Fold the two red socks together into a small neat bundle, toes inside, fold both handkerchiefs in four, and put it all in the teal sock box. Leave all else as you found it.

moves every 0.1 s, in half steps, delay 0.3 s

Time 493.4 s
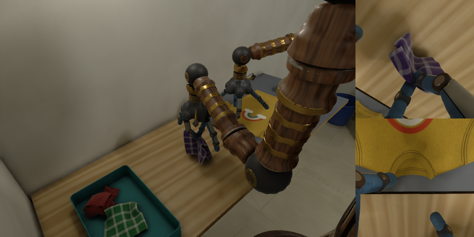C535 R561663499499600501489501401088t500447679i646500657m500554679r354500657e663568498 L508656446498600504422501438000t500509681i615500677m500490681r384500677e546612348

hold
hold
hold
hold
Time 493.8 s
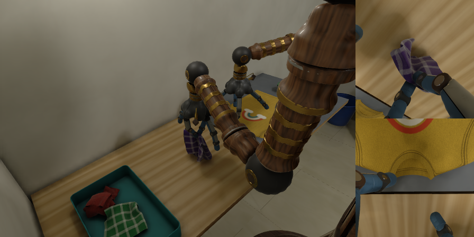C535 R561663499499600501489501401088t500447679i646500657m500554679r354500657e663568498 L508655445498600505422501438000t500509681i615500677m500490681r384500677e546612348

L499498496
hold
hold
hold
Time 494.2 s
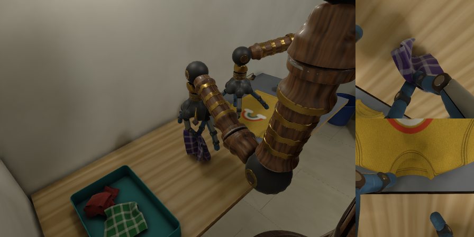C535 R561663499499600501489501401088t500447679i646500657m500554679r354500657e663568498 L507654445498600505422501438000t500509681i615500677m500490681r384500677e546612348

hold
hold
hold
hold
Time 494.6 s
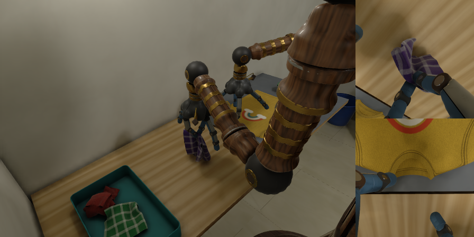C535 R561663499499600501489501401088t500447679i646500657m500554679r354500657e663568498 L507654445498600505422501438000t500509681i615500677m500490681r384500677e546612348

hold
hold
hold
hold
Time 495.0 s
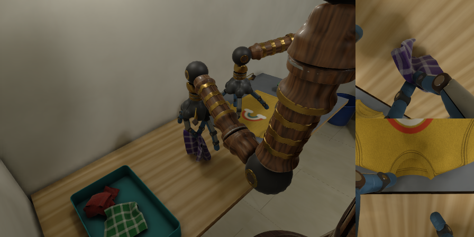C535 R561663499499600501489501401088t500447679i646500657m500554679r354500657e663568498 L507654445498600505422501438000t500509681i615500677m500490681r384500677e546612348

hold
hold
L495494486
L488488473501500501500
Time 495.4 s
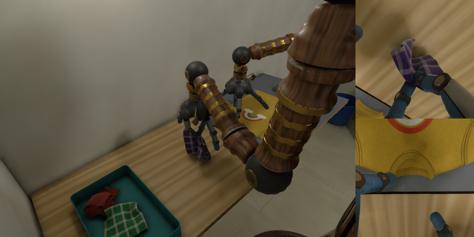C535 R561663499499600501489501401088t500447679i646500657m500554679r354500657e663568498 L507654445498600505422501438000t500509681i615500677m500490681r384500677e546612348

L478478451
L469468433503500503500
L462464420
L459466414503500503500
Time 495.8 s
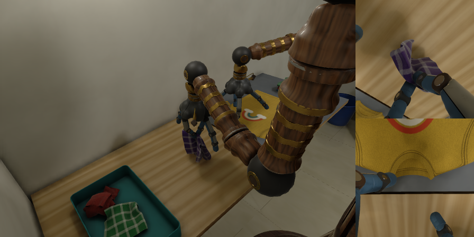C535 R561663499499600501489501401088t500447679i646500657m500554679r354500657e663568498 L506653442497600505421501438000t500509681i615500677m500490681r384500677e547612347

L458470410
L457474406500498503500
L454478403497498503500
L454482400496500504500
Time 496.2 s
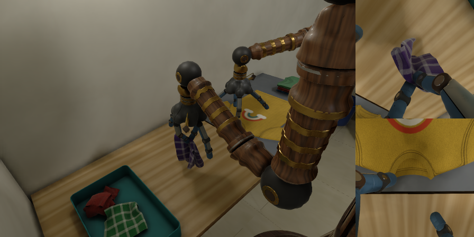C535 R561663499499600501489501401088t500447679i646500657m500554679r354500657e663568498 L497645425495600508421501438000t500509681i615500677m500490681r384500677e553613339

L454484400
L453484399497500503500
L450484401497498503500
L448488408497498503500
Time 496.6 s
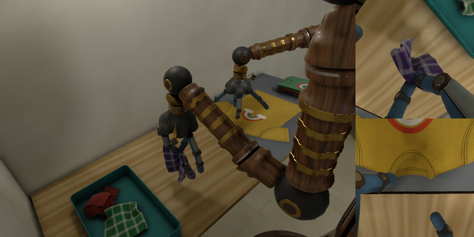C535 R561663499499600501489501401088t500447679i646500657m500554679r354500657e663568498 L487641404493600507421499438000t500509681i615500677m500490681r384500677e559613332

L458494433497500503500
L468498455
L472500468497500503500e483500494
L474500470e479500487
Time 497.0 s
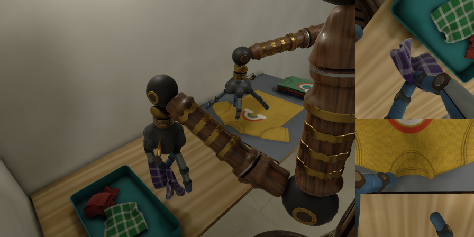C535 R561663499499600501489501401088t500447679i646500657m500554679r354500657e663568498 L477638384492599507422498438000t500509681i615500677m500490681r384500677e562612329

L475500471e480500488
L464500457499500501500e477500494
L446500438497500503500e469500497
L439500431e465500501
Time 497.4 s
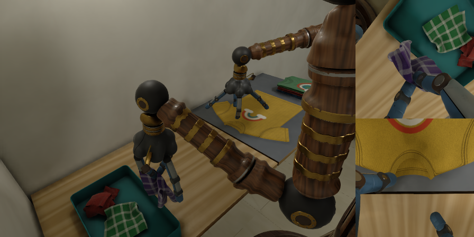C535 R561663499499600501489501401088t500447679i646500657m500554679r354500657e663568498 L470638377491599505422496438000t500509681i615500677m500490681r384500677e559612327

L446500438497498500500e469500502
L454498447496498501500e470500504
L456498448e474500511
L448502439497500503500
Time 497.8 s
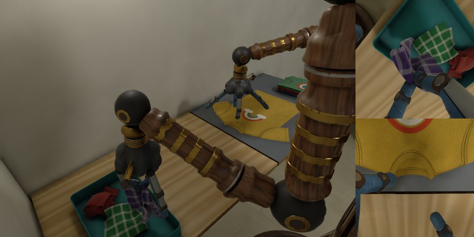C535 R561663499499600501489501401088t500447679i646500657m500554679r354500657e663568498 L459638364491599504422495438000t500509681i615500677m500490681r384500677e554612326

L439504431
L438510435497500500500
L442516445496500498500
L447520454496498498500
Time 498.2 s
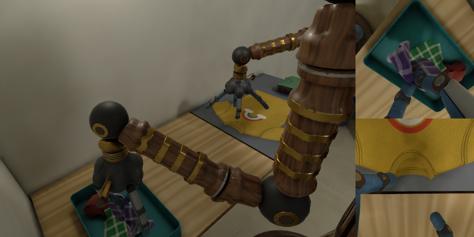C535 R561663499499600501489501401088t500447679i646500657m500554679r354500657e663568498 L448638352490599502422494438000t500509681i615500677m500490681r384500677e548612329

L456524462496498498500
L471532473497500497500
L486540486499500496500
L500544497499500496500
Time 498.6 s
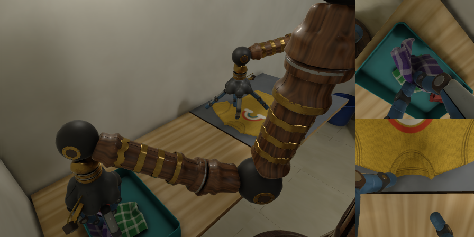C535 R561663499499600501489501401088t500447679i646500657m500554679r354500657e663568498 L436643341493600502422495438000t500509681i615500677m500490681r384500677e538611342

L508544506499500496500
L518544513499500496500
L525540517499500496500
L532534522
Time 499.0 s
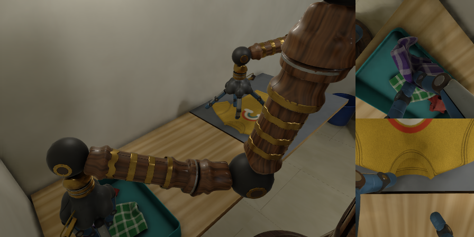C535 R561663499499600501489501401088t500447679i646500657m500554679r354500657e663568498 L433652339497600501422498438000t500509681i615500677m500490681r384500677e535610346

L536530526
L539530529501500499500
L542530529504500496500
L540532531504500496500
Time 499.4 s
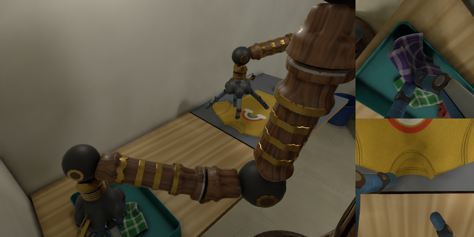C535 R561663499499600501489501401088t500447679i646500657m500554679r354500657e663568498 L439660343500600500422500438000t500509681i615500677m500490681r384500677e540612340

L539534529504500496500
L538538528506500494500
L535540525506500494500
L533542523504500496500
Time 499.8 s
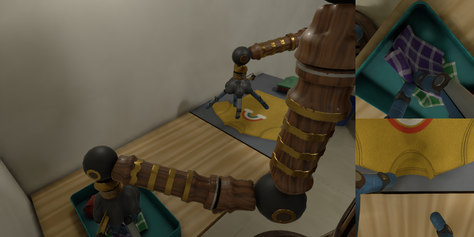C535 R561663499499600501489501401088t500447679i646500657m500554679r354500657e663568498 L447668350502600501422502438000t500509681i615500677m500490681r384500677e547612331

L531542523504500496500
L528540520
L525536517503500497500
L521530513503500497500
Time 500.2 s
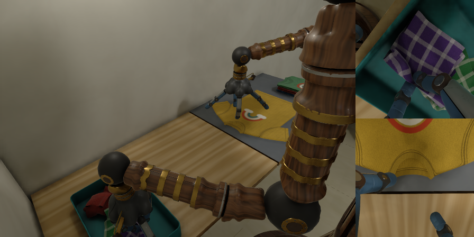C535 R561663499499600501489501401088t500447679i646500657m500554679r354500657e663568498 L455677356505600504422507438000t500509681i615500677m500490681r384500677e551612324

L515524510503500497500
L511516506
L506508503503500500500
L504504502
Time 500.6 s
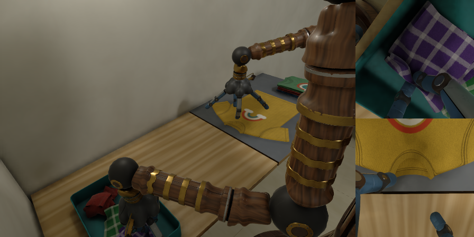C535 R561663499499600501489501401088t500447679i646500657m500554679r354500657e663568498 L460684360508600506422509438000t500509681i615500677m500490681r384500677e553612321

L503502500
hold
hold
hold
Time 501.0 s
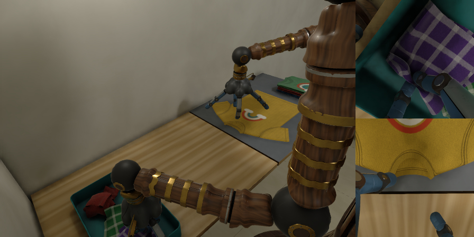C535 R561663499499600501489501401088t500447679i646500657m500554679r354500657e663568498 L461686361508599507422510438000t500509680i615500677m500490681r384500677e553612320

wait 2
Lt500470478i504500499m500542465r496500498
Lt500489489i516500492m500519483r484500491
Lt500511498i518500490m500493496r483500491
Lt500519501i519500488m500484499r479500487
Lt500519501i516500488m500481501r484500488
Lt500509501i512500490m500487503
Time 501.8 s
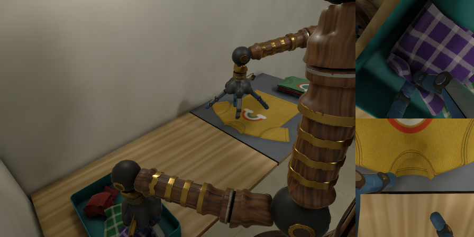C535 R561663499499600501489501401088t500447679i646500657m500554679r354500657e663568498 L461686361508599507422510438000t500510678i625500673m500490679r375500673e553612320

Lt500501499m500495501r495500496
Lt500498500m500500501r497500497
L500498497r495500496
Lr495500496
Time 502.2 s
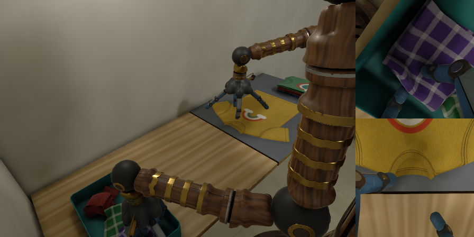C535 R561663499499600501489501401088t500447679i646500657m500554679r354500657e663568498 L461686361508599507422510438035t500528679i644500659m500474678r360500663e553612320

L500496497
L499494499
L499484499499500501500
L500470497497500503500e496500493
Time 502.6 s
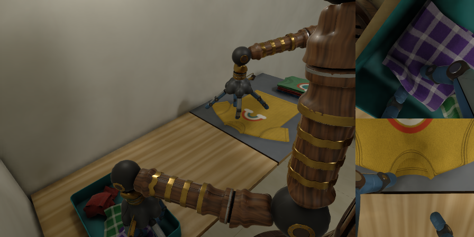C535 R561663499499600501489501401088t500447679i646500657m500554679r354500657e663568498 L461686361508599507422510438032t500526679i646500657m500474679r356500660e553612320

L499454496496500504500
L496440496497500506500
L490430498496500507500
L482426501494500506500
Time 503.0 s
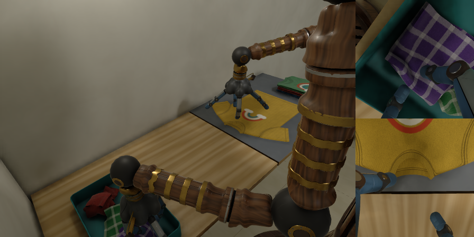C535 R561663499499600501489501401088t500447679i646500657m500554679r354500657e663568498 L460681361506600505422508438032t500526679i646500657m500474679r354500658e553612320

L467432509494500506500
L453442517496500504500
L446456524
L439470531
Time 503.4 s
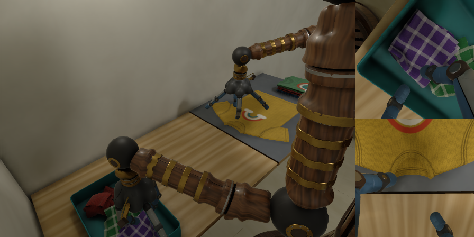C535 R561663499499600501489501401088t500447679i646500657m500554679r354500657e663568498 L457666360501600502422502438032t500526679i646500657m500474679r354500658e552612320

L447482529
L463488519
L481494507
L496496501
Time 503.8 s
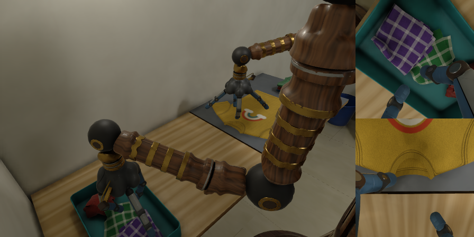C535 R561663499499600501489501401088t500447679i646500657m500554679r354500657e663568499 L444658366501600501422501438032t500526679i646500657m500474679r354500658e543612338

hold
L501500499
hold
hold
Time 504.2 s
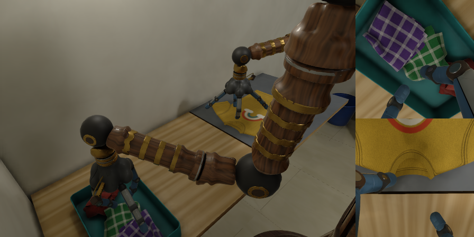C535 R561663499499600501489501401088t500447679i646500657m500554679r354500657e663568498 L441657368500600501422501438032t500526679i646500657m500474679r354500658e539611346

hold
L501500501
hold
hold
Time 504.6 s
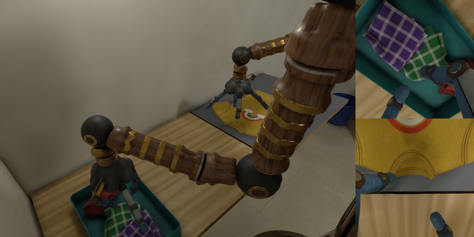C535 R561663499499600501489501401088t500447679i646500657m500554679r354500657e663568498 L441657368500600500422500438032t500526679i646500657m500474679r354500658e539611346

hold
L491500503t500506500m500494500
L479502509500498500500t500512500m500488500
L460504522500496500500t500516500m500484500
L443506530499494501500t500517500m500482500
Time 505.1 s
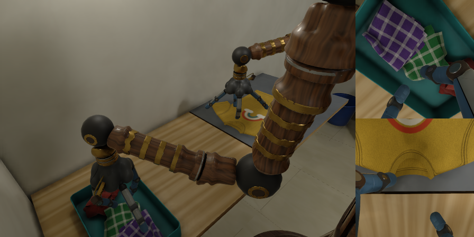C535 R561663499499600501489501401088t500447679i646500657m500554679r354500657e663568498 L441657369500600500422500438032t500526679i646500657m500474679r354500658e539611346

L431506535499494501500t500517500m500482500
L430506537499494501500t500517500m500481500
L431506535500494503500m500487500e441464565
L437506533500494503500
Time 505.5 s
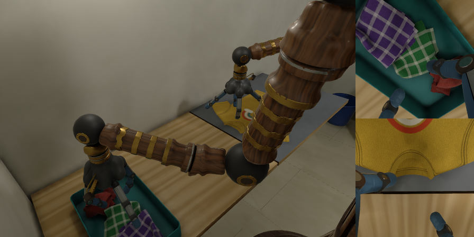C535 R561663499499600501489501401088t500447679i646500657m500554679r354500657e663568498 L432658373500600500423501436064t500543679i646500657m500459679r354500658e533609356

L453502526500496503500
L471500514500496503500
L489500505
hold
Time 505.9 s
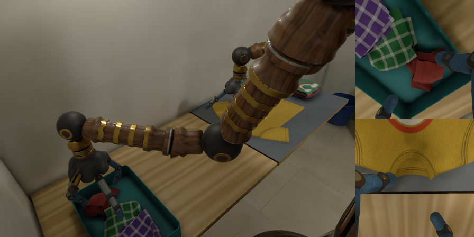C535 R561663499499600501489501401088t500447679i646500657m500554679r354500657e663568498 L417660381501600500426501432099t500559679i646500657m500441679r354500658e520601369

hold
L501498499
L501498501t500503500m500497500
L503500511500496500500t500508500m500492500
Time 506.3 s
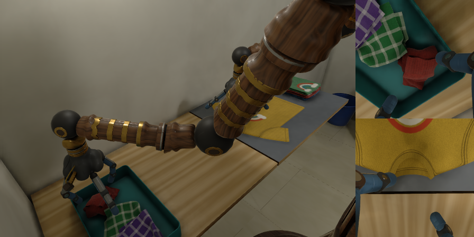C535 R561663499499600501489501401088t500447679i646500657m500554679r354500657e663568498 L413661383500600500428500431100t500560679i646500657m500440679r354500658e516599372

L505500526501490499500t500513500m500487500
L507500548504480499500t500516500m500483500
L511502570504470499500t500517500m500482500
L515502582506466497500t500517500m500482500
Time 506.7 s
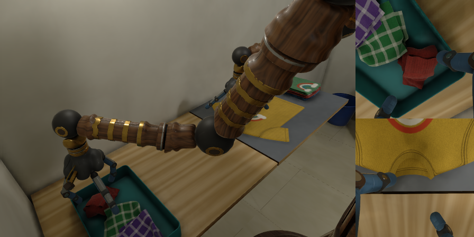C535 R561663499499600501489501401088t500447679i646500657m500554679r354500657e663568498 L413661384500600500428500430106t500563679i646500657m500438679r354500658e517599372

L517502587506464497500t500518500m500482500
L514502587506464497500t500516500m500485500e502478548
L514502587506464497500e502476551
L514502587506464497500
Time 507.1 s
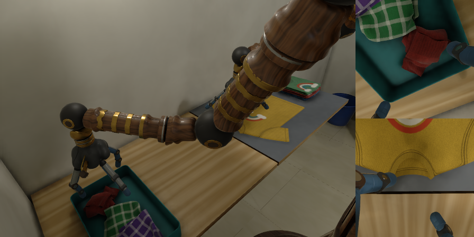C535 R561663499499600501489501401088t500447679i646500657m500554679r354500657e663568498 L415661398501600503444503417148t500584679i646500657m500417679r354500658e517597378

L514506584506466497500t500500499
L513516571504472499500t500499500
L510526554504478499500t500499500
L506544530503486500500
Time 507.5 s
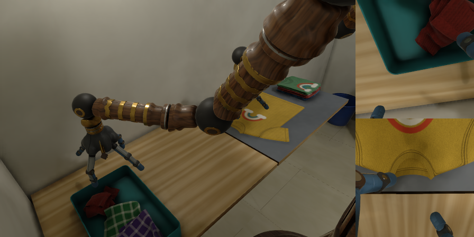C535 R561663499499600501489501401088t500447679i646500657m500554679r354500657e663568498 L418662418502600507469507405178t500600679i646500657m500402679r354500658e518593387

L503558511
L500562500
L500558497503500500500e484494498
L500544497
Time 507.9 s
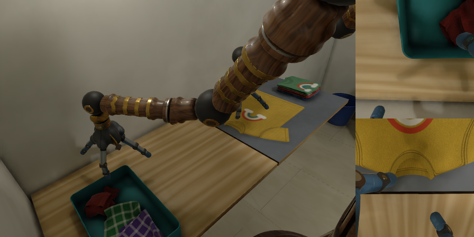C535 R561663499499600501489501401088t500447679i646500657m500554679r354500657e663568498 L420669431501600510486510401177t500599679i646500657m500402679r354500658e518590392

L501532499
L502522496
L502518496
L500512497
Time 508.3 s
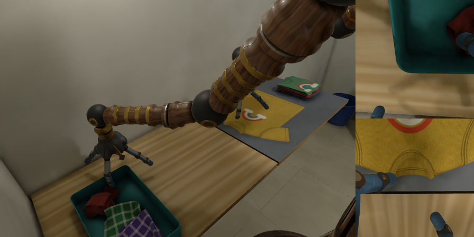C535 R561663499499600501489501401088t500447679i646500657m500554679r354500657e663568498 L420681431502599510487511401177t500599679i646500657m500402679r354500658e516590391

L501508499
hold
hold
L500500497
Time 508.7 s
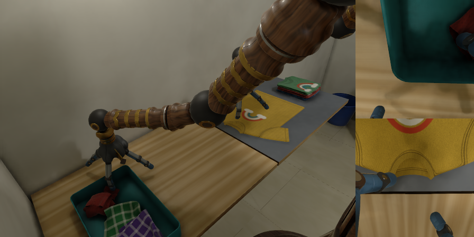C535 R561663499499600501489501401088t500447679i646500657m500554679r354500657e663568498 L420686431502599511487511401177t500599679i646500657m500402679r354500658e514590390

hold
L499500493
L497498489
L496498484
L493500481
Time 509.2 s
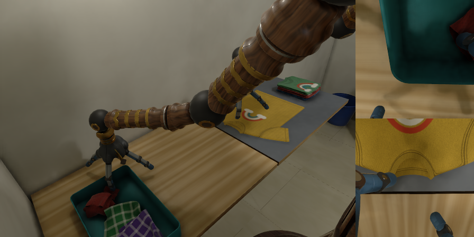C535 R561663499499600501489501401088t500447679i646500657m500554679r354500657e663568498 L420686431501599510487510401177t500599679i646500657m500402679r354500658e514590390

L493500479
L492500477t500501499
L492500477t500502499
L493498481
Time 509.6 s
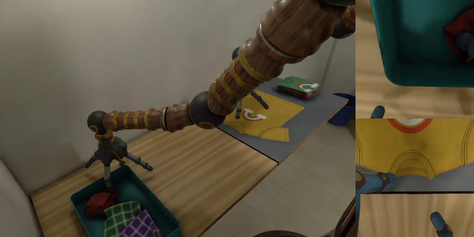C535 R561663499499600501489501401088t500447679i646500657m500554679r354500657e663568498 L419686428501599510487510401176t500598679i646500657m500402679r354500658e514590389

L497494489
L499488496t500502500
L501476501t500501500
L503462506t500500501
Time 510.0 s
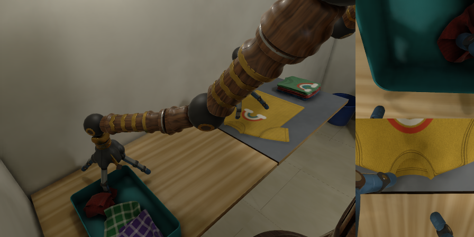C535 R561663499499600501489501401088t500447679i646500657m500554679r354500657e663568498 L417686424501599510487510401177t500598678i646500657m500402679r354500658e513591387

L506446506t500499501
L504434504e510492519
L504430496t500499500e508492517
L503434483497500500500e507496510
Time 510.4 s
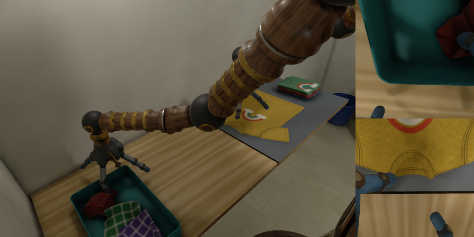C535 R561663499499600501489501401088t500447679i646500657m500554679r354500657e663568498 L417681425501599511487511401179t500600679i646500657m500402679r354500658e515591388

L505450453496498498500
L506466425496496498500
L505480404494496500500
L505486395494496500500
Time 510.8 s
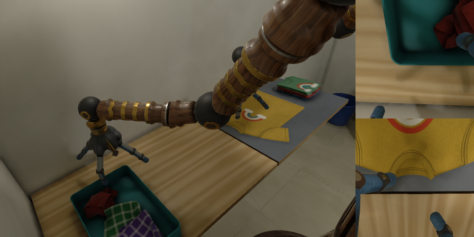C535 R561663499499600501489501401088t500447679i646500657m500554679r354500657e663568498 L417667424500599510487510401177t500599679i646500657m500402679r354500658e518591390

L505488390493496498500
L505488393493496498500e502514470
L505488398493496501500e503512475
L505488407493496501500
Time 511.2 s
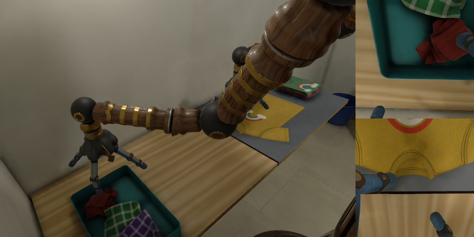C535 R561663499499600501489501401088t500447679i646500657m500554679r354500657e663568498 L418661405500600506490506401177t500599679i646500657m500402679r354500658e521596383

L504490429494496500500
L504494455
L502498479
hold
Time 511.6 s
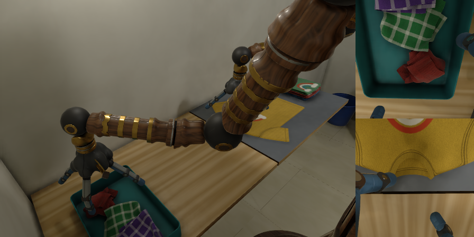C535 R561663499499600501489501401088t500447679i646500657m500554679r354500657e663568498 L419659383499600502493502400177t500599679i646500657m500402679r354500658e523600375

hold
L501498499
hold
hold
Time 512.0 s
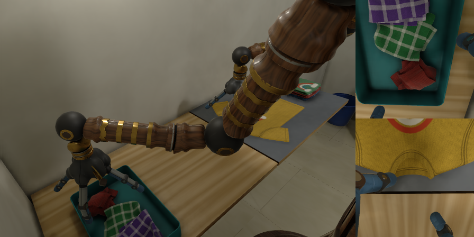C535 R561663499499600501489501401088t500447679i646500657m500554679r354500657e663568498 L419658377500600501494501400177t500599679i646500657m500402679r354500658e523601373

L503498497
hold
hold
hold
L494496500504494502500
